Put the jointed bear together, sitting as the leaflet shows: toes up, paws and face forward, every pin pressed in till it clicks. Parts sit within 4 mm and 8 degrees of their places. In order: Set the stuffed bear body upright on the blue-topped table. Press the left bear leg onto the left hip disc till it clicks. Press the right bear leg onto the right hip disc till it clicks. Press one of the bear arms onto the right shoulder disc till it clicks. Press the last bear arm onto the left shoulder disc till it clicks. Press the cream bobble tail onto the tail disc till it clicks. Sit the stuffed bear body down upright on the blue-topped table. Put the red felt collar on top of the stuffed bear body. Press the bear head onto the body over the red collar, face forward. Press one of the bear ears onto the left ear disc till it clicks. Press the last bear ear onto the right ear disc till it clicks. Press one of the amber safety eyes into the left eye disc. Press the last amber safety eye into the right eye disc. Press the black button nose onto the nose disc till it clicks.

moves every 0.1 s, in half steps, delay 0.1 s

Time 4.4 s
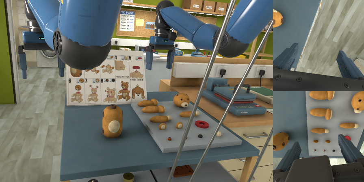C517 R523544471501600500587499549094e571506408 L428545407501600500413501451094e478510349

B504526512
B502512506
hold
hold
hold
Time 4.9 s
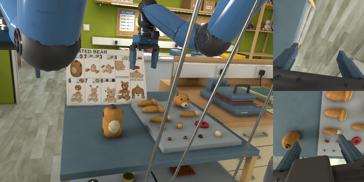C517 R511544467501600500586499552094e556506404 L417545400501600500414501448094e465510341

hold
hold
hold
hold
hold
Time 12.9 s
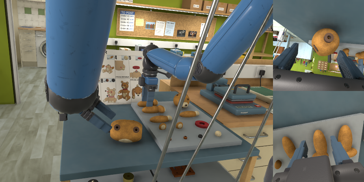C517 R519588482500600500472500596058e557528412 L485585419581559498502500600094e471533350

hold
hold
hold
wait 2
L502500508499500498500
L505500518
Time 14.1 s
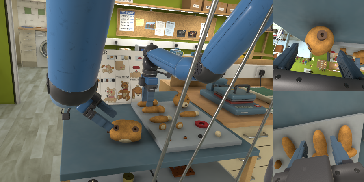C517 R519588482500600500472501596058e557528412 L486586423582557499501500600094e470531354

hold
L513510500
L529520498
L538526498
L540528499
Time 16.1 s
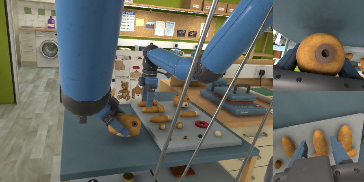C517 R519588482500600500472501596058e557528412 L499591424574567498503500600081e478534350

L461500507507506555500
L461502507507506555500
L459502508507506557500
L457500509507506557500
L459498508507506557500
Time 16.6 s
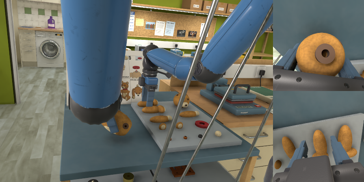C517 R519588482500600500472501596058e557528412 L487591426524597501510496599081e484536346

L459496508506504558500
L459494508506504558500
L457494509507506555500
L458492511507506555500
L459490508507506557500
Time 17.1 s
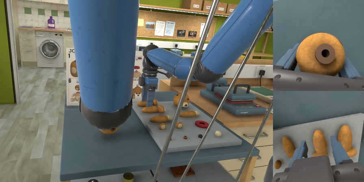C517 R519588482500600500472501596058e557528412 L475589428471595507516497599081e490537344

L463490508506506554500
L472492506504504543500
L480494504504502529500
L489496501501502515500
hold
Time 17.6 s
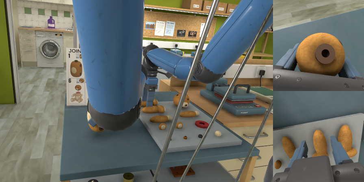C517 R519588482500600500472500596058e557528412 L469588430441580512520500598081e493537343

hold
L502500499500500500500
L502502499
L502514499
L502526499501498502500
L500526500
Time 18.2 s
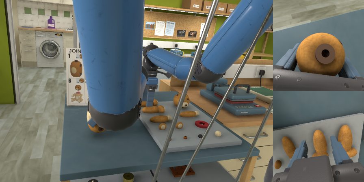C517 R519588482500600500472500596058e557528412 L468589430440579512520500598081e493537344

L500520500
L502512499
hold
hold
L500500500500500500513
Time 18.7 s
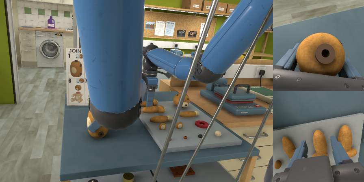C517 R519588482500600500472500596058e557528412 L469594430440579512520500598081e493537344

hold
hold
hold
L508490498
L520472494
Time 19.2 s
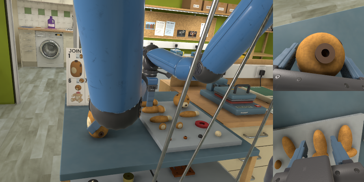C517 R519588482500600500472501596058e557528412 L469593430440579512520500598094e494537344

L532450492496502497500
L540430490491506491500
L532430492482514482500
L509442495471524475500
L491458500467532468500
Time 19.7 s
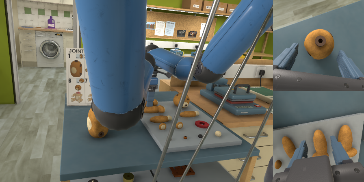C517 R519588481500600500472500596058e557528412 L477579428448585509528507596094e495537344

L486468503471536466500
L485478501475540466500
L488482502480542466500
L488490502487544466500
L488496504492546468500
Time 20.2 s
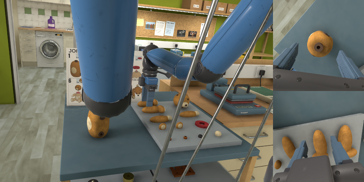C517 R519588482500600500472500596058e557528412 L473571429480598500565513575094e488534351

L489500501494540472500
L492502502498530479500
L496502502502520487500
L498500501502508495500
hold
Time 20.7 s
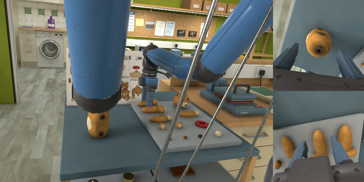C517 R519588482500600500472501596058e557528412 L471572429500600500585500553094e483533353

hold
hold
L500518500
L502536499
L502546499
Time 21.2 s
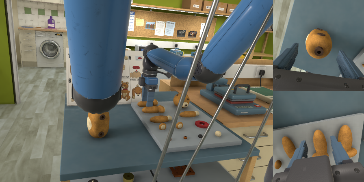C517 R519588482500600500472500596058e557528412 L471574429500600500585500553094e483533353

R500502500 L502548499
R500522500 L501550497
R502542499 L502548499
R502546499502498499500 L500542500
R500540500503498501460 L500534500501500502460
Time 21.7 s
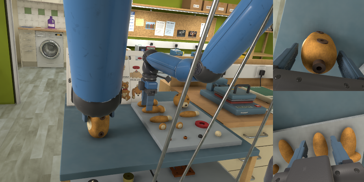C517 R519595481500600500471501596058e557528412 L471588429500600500585500553094e483534351

R500524500501500502460 L500518500501500502460
R500506500500500500460 L500504500500502500460
R500498500500500500460
R500498500500500500463 L500500500500500500460
L500500500500498500490
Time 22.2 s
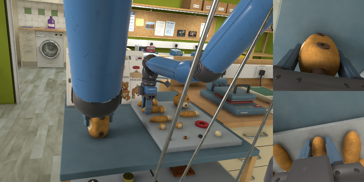C517 R519599482500600500471500596035e557528412 L471591429500600500585500552081e483534350

R500496500 L500496500500498500490
R499476498501504502500 L502480504501496497490
R495456496500510504500 L505462509502490495500
R485456490496526514500 L511460521506474486500
R475466484492544524500 L517468532506458477500
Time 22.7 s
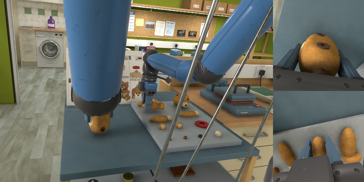C517 R518593481497600500477499597034e558529411 L472586431503600501581497558081e483534351

R471470479488552529500 L520474537503450471500
R472472476485554531500 L520480537502450470500
R474472476481554528500 L519484531499450469500
R476470472478552527500 L517482527495452469500
R477468469474550527500 L516482526492452468500
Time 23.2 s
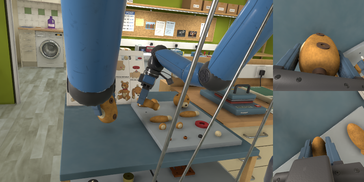C517 R510585475470595495525513596034e562532406 L477581440528595510542478588081e479531356

R478470466470550525500 L515484524489454467500
R480468466466548525500 L515486519485454467500
R482468462463546524500 L512486519483456468500
R484466461459544521500 L511488517481458467500
R486466460457542521500 L508490516479460468500
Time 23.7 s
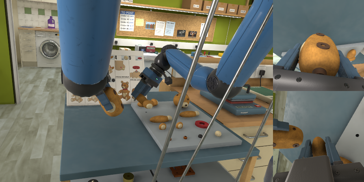C517 R505576465445582487557549566034e568536400 L481577446551585515494485599081e475528360

R489466458454540520500 L507490512482468475500
R489470458455534517500 L503494505488478481500
R484486465464526512500 L501496502494488489500
R479500473475516509500
R485504485488508504500
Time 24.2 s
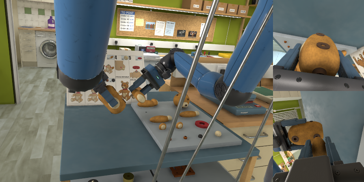C517 R500569454427565478562576520034e572539393 L482576449562576518471501596081e472526363

R495502496 L500498500
hold
hold
hold
R489508497500498500500
R478518493
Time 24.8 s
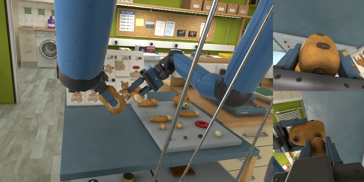C517 R499570454427565478562576519034e572539393 L482575449562576518471500596081e472526363

R476520492
R481516494
R484512495
R486512494
R486512494
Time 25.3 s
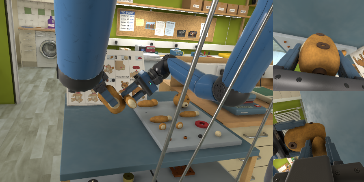C517 R494575452427565477562576519034e570539393 L482576449562577518471500596081e472526363

R483516493
R486514494
hold
hold
R502498499
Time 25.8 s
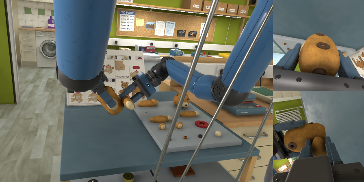C517 R492576452426564477561577519034e569539393 L481577448560578518471500596081e472526362

R510492502501500497514
R507494501
hold
hold
R503496501
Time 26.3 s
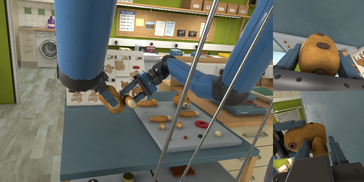C517 R493575452427565477562576520048e570539393 L482576449562576518471500596081e472526363

R519482506
R534470514499504498504
R537478535492516489500
R529496555482530475500
R517512566479540468500
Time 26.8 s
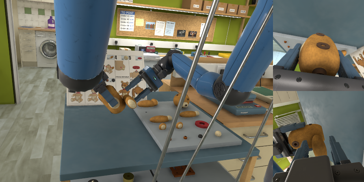C517 R500571458430568480568573511052e571538394 L482575449562577518471500596081e472526363

R507524569478544466500
R505528565480548466500
R508526562481550467500
R513524559483550468500
R516524557485552467500
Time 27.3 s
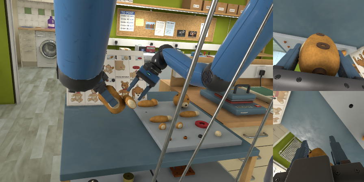C517 R503578478450586493581543459052e564532408 L482576449562577518471500596081e472526363

R517522554488554468500
R518522552490554469500
R522520550491554471500
R524518546494554472500
R527516542498554470500
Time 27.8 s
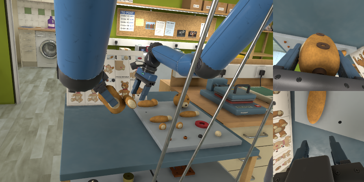C517 R508584491474596502561518423052e558526416 L482576449562577518471500596081e472526363

R527514538500552470500
R522508529501542477500
R516504518502530483500
R509502509502516490500
hold
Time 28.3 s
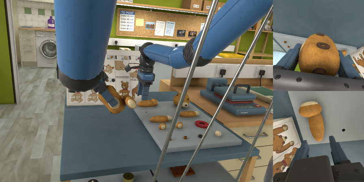C517 R514587499497600508530508405052e552518424 L482576449562577518471500596081e472526363

hold
hold
R500522500 L502498499489488497500
R501544502 L500498500478472493500
R499548503 L500498500470462491500
R499542503500500500460 L499498498465456489500
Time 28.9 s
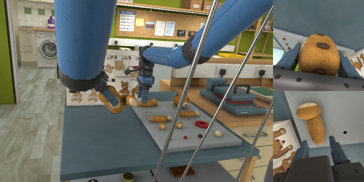C517 R514592499498600507529508405052e551516426 L482575449562577518462509592081e472526363

R501524502500500500460 L499498498462454488500
R500506500500500500460 L500498500462454488500
R500498500 L502498499462454488500
L502498499460452489500
R502500499500500500463 L501498497460452489500
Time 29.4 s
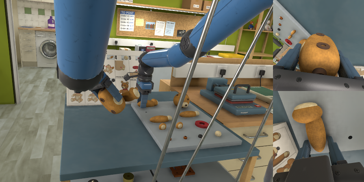C517 R514598500498600507529508405035e550512429 L482576449562577518429545554081e472526363

L500498500462452488500
L500498500462452488500
R499496498 L500498500462454488500
R499478498501498502500 L500498500462454488500
R499460494503494505500 L500498500462452488500
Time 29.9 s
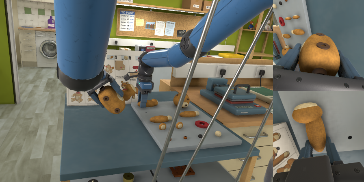C517 R514598500498600507529507405034e550512429 L482576449562577518422562504081e472526363

R495464478507478514500 L501498497465454489500
R490476460511462521500 L501498497465456489500
R488482452514454527500 L501496497465456489500
R485484449516450530500 L500496500463454490500
R485482449516448530500 L500500500462452488500
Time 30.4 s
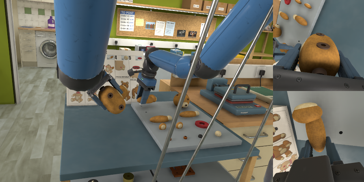C517 R511590491477597513553523419034e561530410 L482575449562576518442560445081e472526363

R486478448516446530500 L500498500462452488500
R485474447514446531500 L499498498462452488500
R486470444514448531500 L500498500462452488500
R486466444517450532500 L500498500462452488500
R488464443516448530500 L500498500462454488500
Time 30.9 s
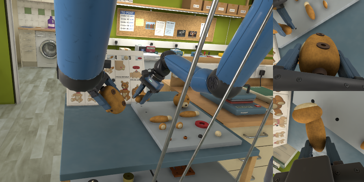C517 R508584478448585508573549453034e568536399 L482576449562576518478540411081e472526363

R488460443516448530500 L500498500463454490500
R490456442516448530500 L500498500463452490500
R490454442516448530500 L502498499470460491500
R491452444515450528500 L499498498477470492500
R484468452511460521500 L499498498486484496500
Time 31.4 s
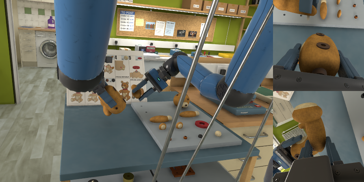C517 R505572462426567489567574499034e573539393 L482575449561577519521507403081e472526362

R477490465506474515500
R481500481502486508500 L500498500500500500500
hold
hold
R502500499
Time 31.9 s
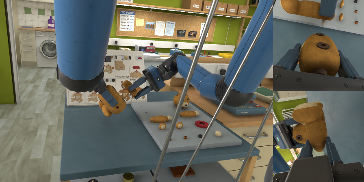C517 R501568454422558476556581517034e572539393 L482575449562576519528501404081e472526362

hold
R492510497501502502500
R478520496503502501500
R474522493
R478518493
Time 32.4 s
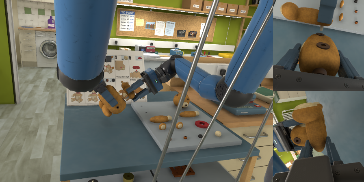C517 R498571454422558477556581517034e572539393 L482575449562577519528501404081e472526362

R484516495
R484514495
R483514493 L502498499
R483514493
R486514494 L507494501501500497500
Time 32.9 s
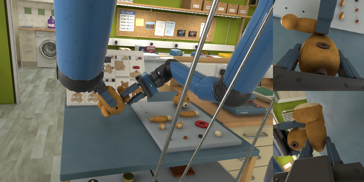C517 R493575453421557477555582517034e571539392 L481576449561577519529500404081e472526362

hold
hold
hold
R501498497
R509492500498500496514
R506494499
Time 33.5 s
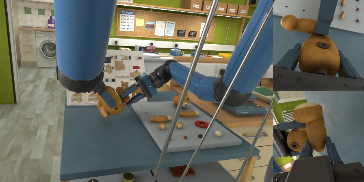C517 R494575453422558477555582517034e571539392 L482576449561577519530500405081e472526362

hold
hold
hold
hold
R504496500
